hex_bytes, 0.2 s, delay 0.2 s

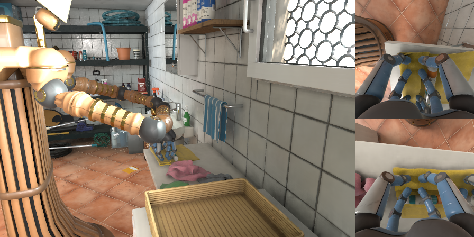R -84 583 1375, 0 100 0, 43 0 90, 35, tips 0 -28 179, 28 0 178, 0 28 179, -28 0 179. L -135 585 1536, -1 100 0, 43 0 90, 36, tips 0 28 179, 27 0 179, 0 -28 179, -27 0 179. Base. Camera 611, 0 25 97, 100 1 0

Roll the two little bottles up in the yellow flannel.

7FD7F6811800800800D178008008008008008008008008008008008007FE7F9814800800800D07800800800800800800800800800800800800800800800
